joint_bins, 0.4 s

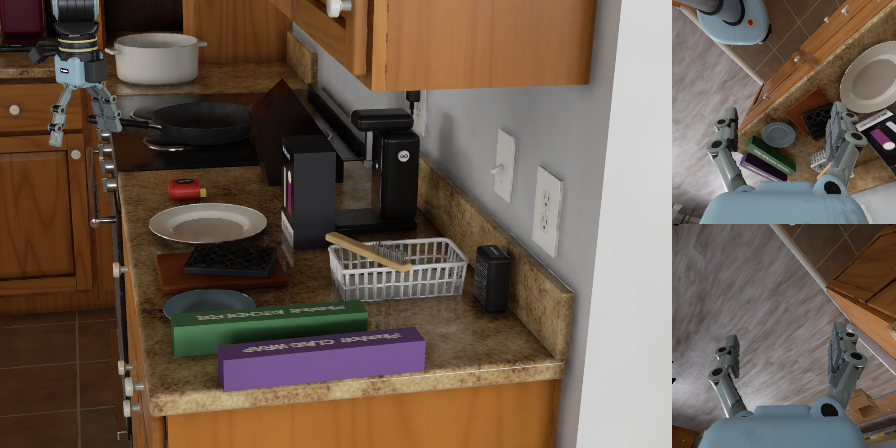R joints 27 0 81 0 -108 0, 515 -241 1100, 0 0 -100, 0 100 0, 104. L joints -27 77 135 62 -80 44, 252 378 1168, 0 0 -100, 0 100 0, 104. Torso joints 747. Camera 1584 -949 1676, -50 80 -34, 85 53 2

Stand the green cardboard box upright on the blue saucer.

128 128 127 128 128 128 255 134 119 128 123 120 134 181 128
